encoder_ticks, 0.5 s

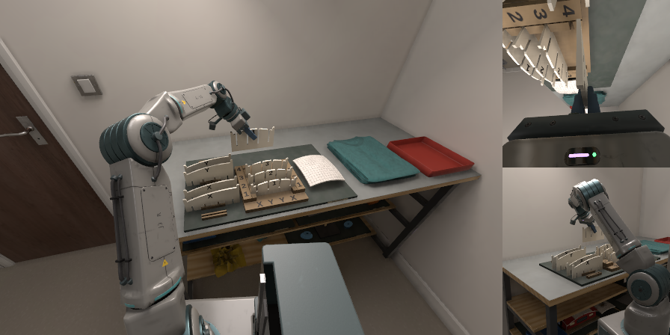R joints 71 40 -42 68 -10 64 70, -119 -621 197, -61 -12 -79, 19 -98 0, 5. Torso joints 430. Base. Head -93 39. Camera -80 64 593, -3 -77 -63, -100 5 0
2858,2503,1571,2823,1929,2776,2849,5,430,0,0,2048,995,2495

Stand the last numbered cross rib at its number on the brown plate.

2883,2519,1570,2932,1930,2642,2854,0,430,0,0,2048,995,2495
